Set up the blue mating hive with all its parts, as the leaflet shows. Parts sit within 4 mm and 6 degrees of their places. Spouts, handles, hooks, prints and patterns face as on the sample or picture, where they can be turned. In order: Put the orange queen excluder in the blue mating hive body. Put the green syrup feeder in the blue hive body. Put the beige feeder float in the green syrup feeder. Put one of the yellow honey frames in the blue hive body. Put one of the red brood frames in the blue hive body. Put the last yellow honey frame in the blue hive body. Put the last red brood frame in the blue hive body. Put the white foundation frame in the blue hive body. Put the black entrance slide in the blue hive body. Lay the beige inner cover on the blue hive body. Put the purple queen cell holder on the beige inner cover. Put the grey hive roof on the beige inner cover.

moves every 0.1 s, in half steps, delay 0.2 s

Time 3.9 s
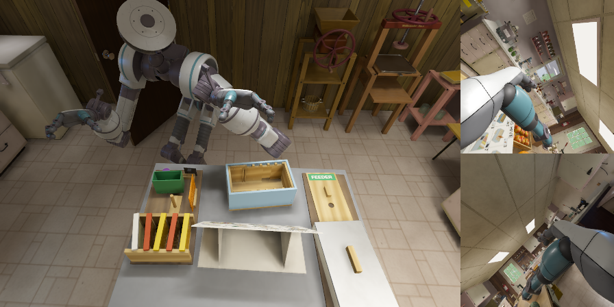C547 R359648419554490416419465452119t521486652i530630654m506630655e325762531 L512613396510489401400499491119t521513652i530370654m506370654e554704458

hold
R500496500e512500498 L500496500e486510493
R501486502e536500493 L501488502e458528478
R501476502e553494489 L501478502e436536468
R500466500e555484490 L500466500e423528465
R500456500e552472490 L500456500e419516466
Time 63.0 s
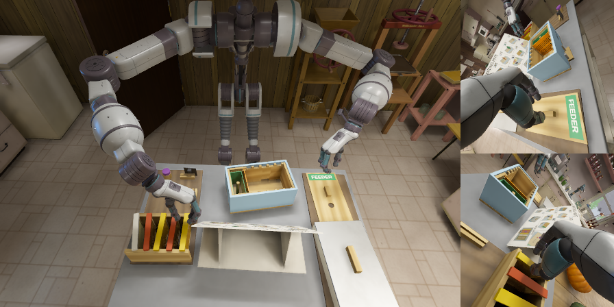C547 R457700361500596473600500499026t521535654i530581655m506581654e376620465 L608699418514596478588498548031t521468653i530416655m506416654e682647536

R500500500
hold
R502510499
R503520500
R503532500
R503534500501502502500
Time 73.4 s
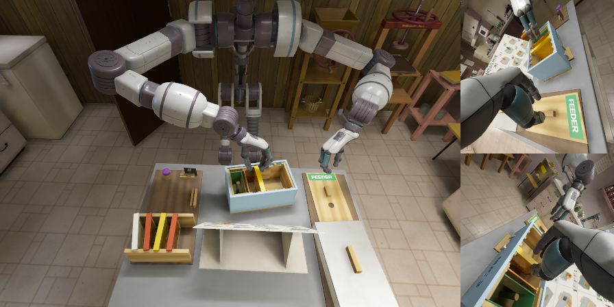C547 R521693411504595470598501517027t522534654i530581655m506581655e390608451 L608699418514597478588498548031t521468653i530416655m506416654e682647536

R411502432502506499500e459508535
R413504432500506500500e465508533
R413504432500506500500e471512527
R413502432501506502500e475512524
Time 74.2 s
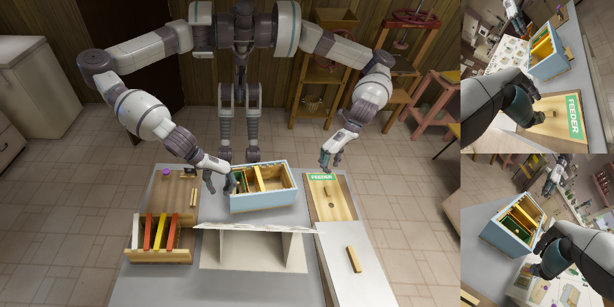C547 R486694383502596472600500509026t521534654i530581655m506581655e377612462 L608699418514596478588498548031t521468653i530416655m506416654e682647536

R412504433501508502500e495512504
R413504432501508502500e498512501
R413500432500506500500e503510497
R415504433498506501500e506510495
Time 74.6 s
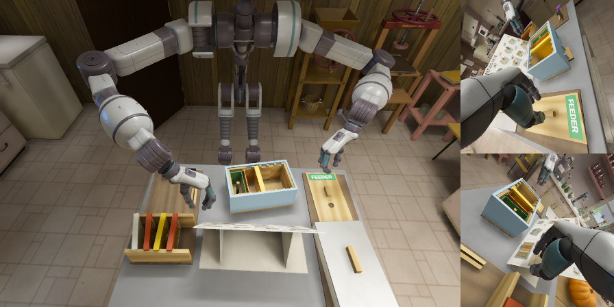C547 R467695369501596473600500504026t521534654i530581655m506581655e375615465 L608699418514597478588498548031t521468653i530416655m506416654e682647536

R423512440498506501500e511514491
R433520449501506502500e514516488
R457524465e512514490
R481526484498502501500
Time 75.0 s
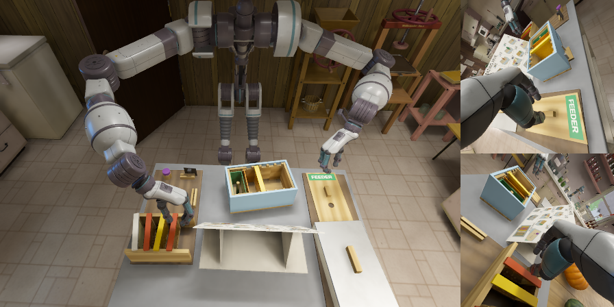C547 R450696355500596473600500500026t521534654i530581655m506581655e377618464 L608699418515596478588498548031t521468653i530416655m506416654e682647536

R493516495
hold
hold
R501500502
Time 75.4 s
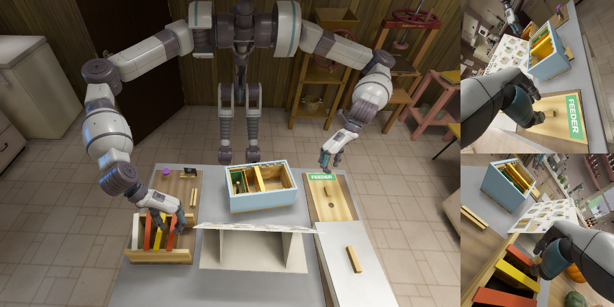C547 R446700351500596473600500499026t521534654i530581655m506581655e378621462 L608699418514597478588498548031t521468653i530416655m506416654e682647536

hold
hold
hold
hold
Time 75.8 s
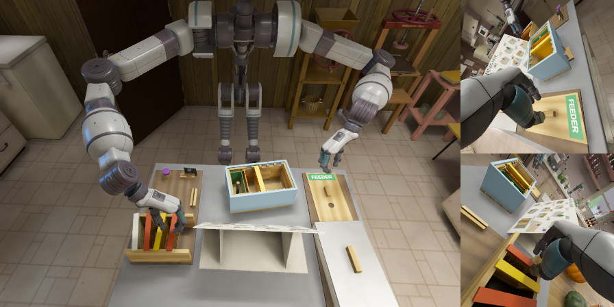C547 R446700352499596473600500499026t521534654i530581655m506581655e378621462 L608699418514597478588498548031t521468653i530416655m506416654e682647536

R503512500
R504524502501500502500
R504534502
R504532499
R503530500
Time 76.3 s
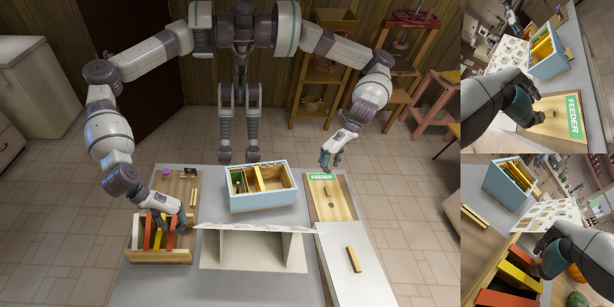C547 R446704352499596473600501499026t521534654i530581655m506581655e379622462 L608699418514597478588498548031t521468653i530416655m506416654e682647536

R500524500
Re503500497
R500502500
hold
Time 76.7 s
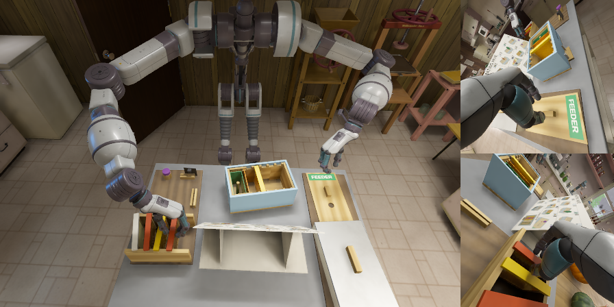C547 R447710352499596473600501499026t521534654i530581655m506581655e380625461 L608699418514597478588498548031t521468653i530416655m506416654e682647536

hold
Rt501509500i500494501m500494500
Ri500494501
Ri500494500
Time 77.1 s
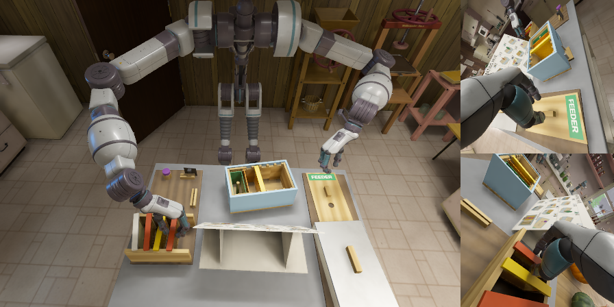C547 R447709352499596473600501499023t522536654i530580655m506579655e380625461 L608699418514597478588498548031t521468653i530416655m506416654e682647536

Rt500508498i500494498m500496499
Rt500510497i500493498m500494498
Rm501493497
Rt500511497m501492497
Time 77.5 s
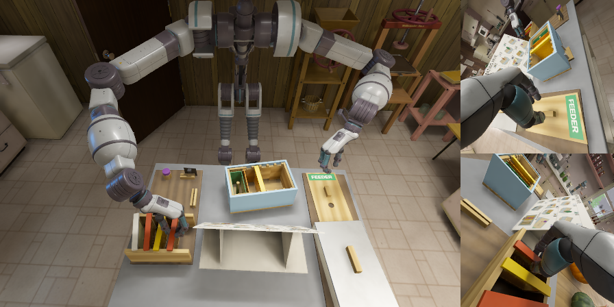C547 R447709352499596473600501499016t522540654i530576655m506576655e380625461 L608699418514597478588498548031t521468653i530416655m506416654e682647536

Rt500513496m501492496
Rt500515496m500491496
hold
hold
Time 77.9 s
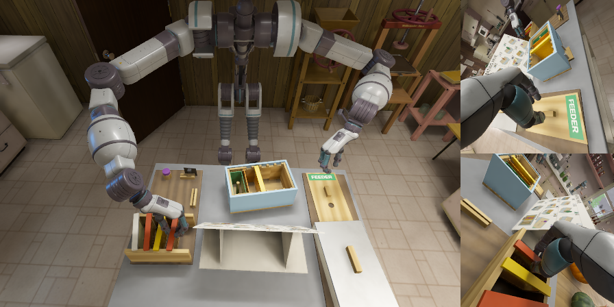C547 R447709352499596473600501499014t522540654i530576655m506575654e380625461 L608699418514597478588498548031t521468653i530416655m506416654e682647536

R500488500
R500474500
R500450500
R500428500e491464505
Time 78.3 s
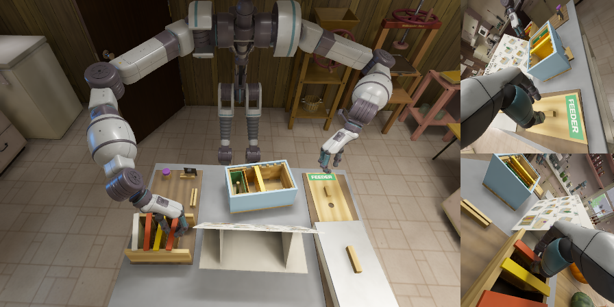C547 R447707352499596473600501499014t522541654i530576655m506575654e380624462 L608699418514597478588498548031t521468653i530416655m506416654e682647536

R500408500e488454508
R503396503e490452506
R513400512e490454506
R529406522e488456510
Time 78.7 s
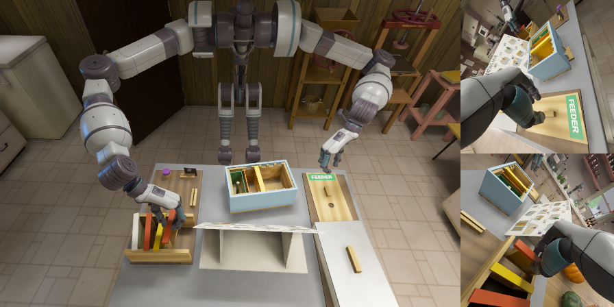C547 R447689352499596473600501499014t522541654i530576655m506575654e377616463 L608699418514597478588498548031t521468653i530416655m506416654e682647536

R555444543e488470513
R575474560e486478514
R582490566e489482512
R584498568502500499500e494486508
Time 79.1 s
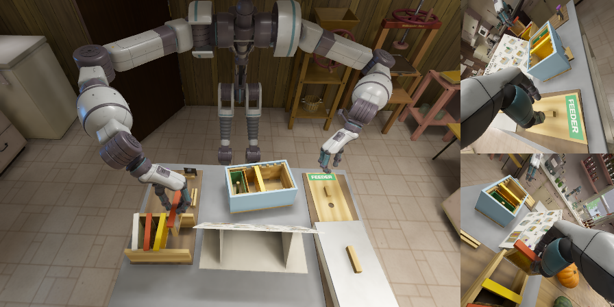C547 R457675361498596473600501499014t522541654i530576655m506575654e374608466 L608699418514596478588498548031t521468653i530416655m506416654e682647536

R587494565e498484504
R587498568e502486499
R587500568e506486492
R585496567e509484489
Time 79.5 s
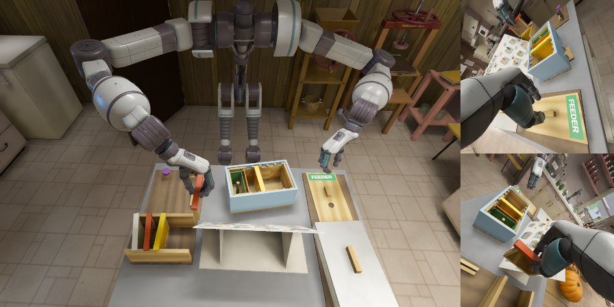C547 R475675375498596473600501498014t522541654i530576655m506575654e374605467 L608699418514597478588498548031t521468653i530416655m506416654e682647536

R587494563502498499500e517484483
R589494558502496499500e525484476
R593496555502494499500e535482467
R596498552500494500500e541482462
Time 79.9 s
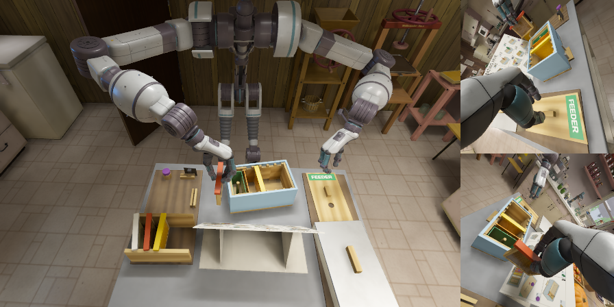C547 R494674389499596473600501500014t522541654i530576655m506575654e377601463 L608699418515596478588498548031t521468653i530416655m506416654e682647536

R598498545499494498500e546486458
R600496541499492498500e553488455
R600496538500492497500e559488452
R601494535500492497500e566488452
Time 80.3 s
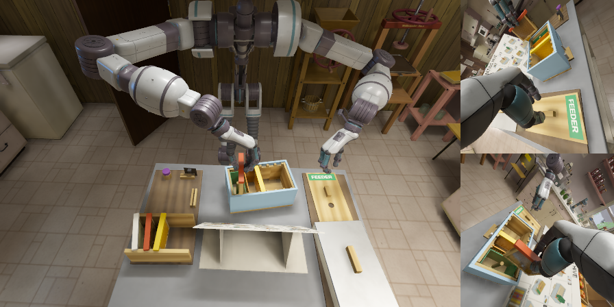C547 R514674399500596473600501504014t522541654i530576655m506575654e388597454 L608699418515597478588498548031t521468653i530416655m506416654e682647536

R601498535500490500500e569492452
R601494532499490498500e576488454
R591508530499492498500
R574520526500494500500
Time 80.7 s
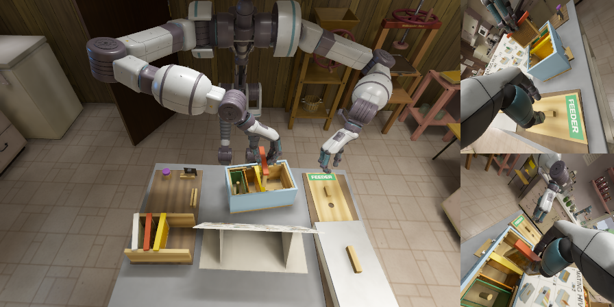C547 R533672406502596472599501510014t522541654i530576655m506575654e399595446 L608699418515596478588498548031t521468653i530416655m506416654e682647536

R544524515500496500500
R517522504
R500516500
R498508501
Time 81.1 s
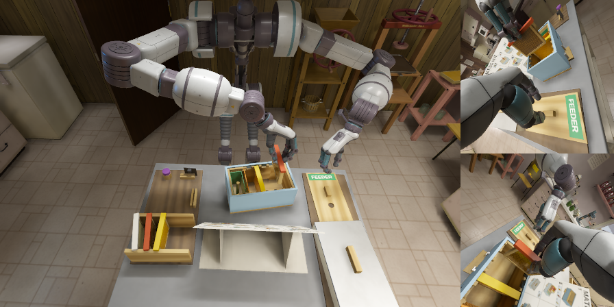C547 R547677411502596472599501514014t522541654i530576655m506575654e412596439 L608699418514597478588498548031t521468653i530416655m506416654e682647536

hold
hold
hold
hold
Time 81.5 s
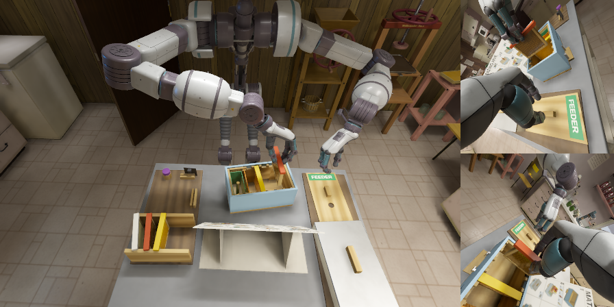C547 R547678411503596472599501514014t522541654i530576655m506575654e412597439 L608699418515596478588498548031t521468653i530416655m506416654e682647536

hold
R499502498502496499500
R500508500503494500500
R502524499504492502500
R503540500504492502500e512520492
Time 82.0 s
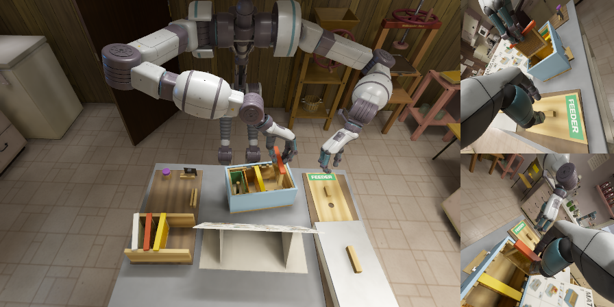C547 R547678411504596473599501515014t522541654i530576655m506575654e412598439 L608699418514597478588498548031t521468653i530416655m506416654e682647536

R502558499504494502500e513528491
R502566499e512536492
R500570500503500500500e510540494
R499560498
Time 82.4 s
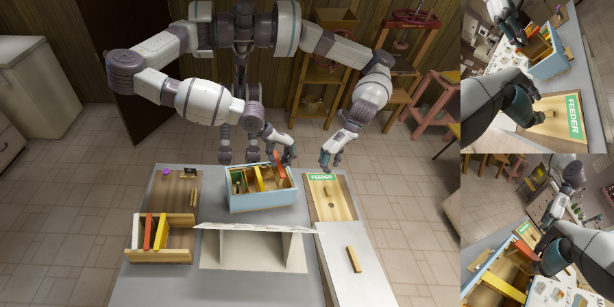C547 R547686410504597476598501520014t522541654i530576655m506575654e414602438 L608699418514597478588498548031t521468653i530416655m506416654e682647536

R498542501501500502500
R500524503
R500510500500500500500
R500506500
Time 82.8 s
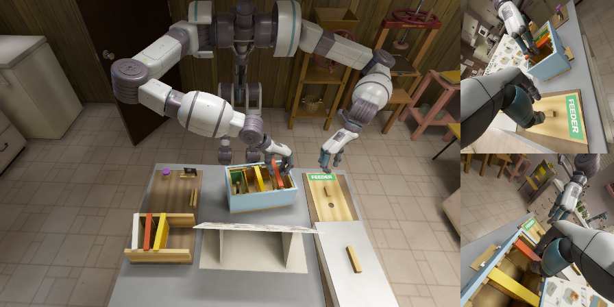C547 R547700411503597477598502520014t522541654i530576655m506575654e416610437 L608699418515597478588498548031t521468653i530416655m506416654e682647536

hold
hold
hold
hold
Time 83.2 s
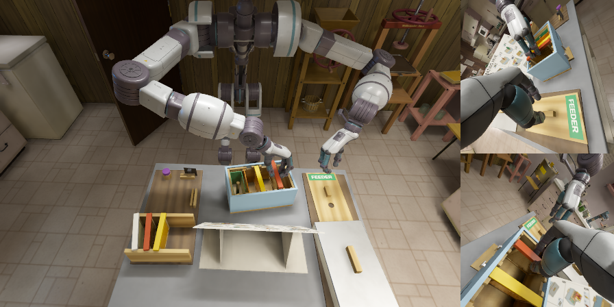C547 R547701411503597477598502520014t522541654i530576655m506575654e416611437 L608699418514597478588498548031t521468653i530416655m506416654e682647536

hold
R500500500
hold
R500502500
hold
R501504502
R501506502
R500506500
R500502497
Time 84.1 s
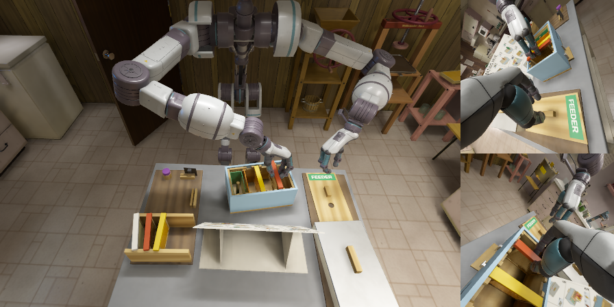C547 R547702411503597477598502520014t522541654i530576655m506575654e416611436 L608699418514597478588498548031t521468653i530416655m506416654e682647536

R499502498
R498506501497500500500
R500512503
R501514502
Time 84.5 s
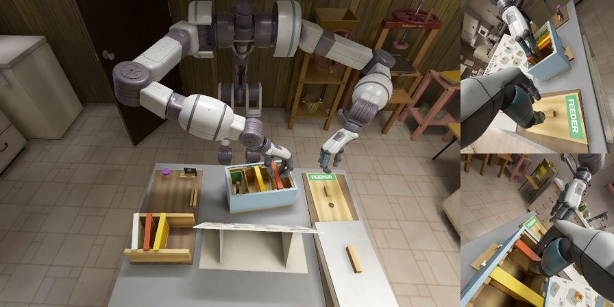C547 R547702411503597477598502520014t522541654i530576655m506575654e416612437 L608699418514597478588498548031t521468653i530416655m506416654e682647536

R500514500
R500512500497502500500e502500499
R500508500e502498499
R501504502e502498499
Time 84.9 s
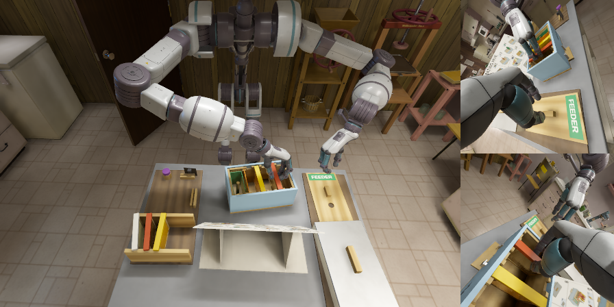C547 R547705411503597476598502520014t522541654i530576655m506575654e416613436 L608699418514597478588498548031t521468653i530416655m506416654e682647536

hold
hold
hold
hold
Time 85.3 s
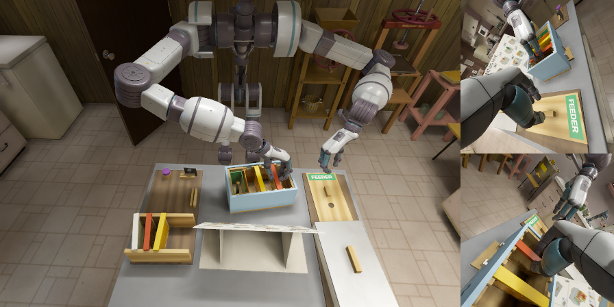C547 R547706411503597475598502519014t522541654i530576655m506575654e417613436 L608699418514597478588498548031t521468653i530416655m506416654e682647536

hold
Rt499501500i500497499m500499500
Rt501500500i500499500m500499500
Rt500500499i500501500m500501500
hold
R500490500t500500499i500502500m500501500
R499476498t500499500m500501500
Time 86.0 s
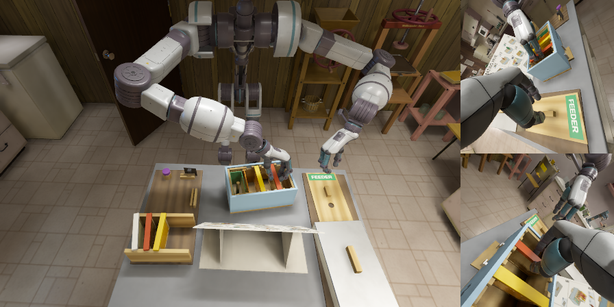C547 R547706411503597475598502519017t523538654i530577656m506575655e417613436 L608699418514597478588498548031t521468653i530416655m506416654e682647536

R495452497t500495500i500505499m500505499
R485438494t499495500m500506499
R456444479503502500500t499497500i500503500m500503500e461470520
R425466461506504500500t499500500i500500499e442484531
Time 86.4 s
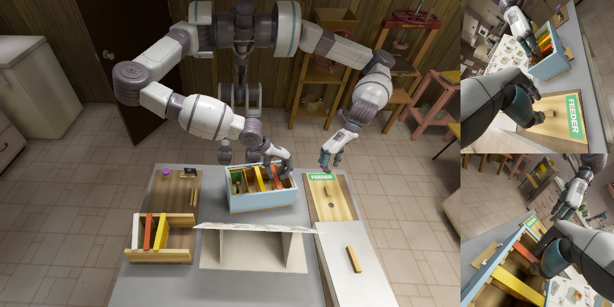C547 R547701410503597475598502519021t522537654i530579655m506578655e415611437 L608699418514597478588498548031t521468653i530416655m506416654e682647536

R408486450504504499500i500499500e433502536
R402500449504504499500i500499500e434514537
R402504449506506500500e442518536
R402498447504506502500e449514536
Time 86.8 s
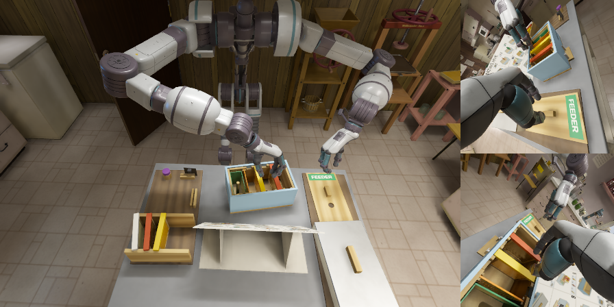C547 R533693404503597477598501517026t521534654i530581654m506581654e404607442 L608699418514596478588498548031t521468653i530416655m506416654e682647536

R405502450504506502500e449516536
R403504451503506500500e455516533
R402504449504506502500e461512531
R404500448504506502500e466510528
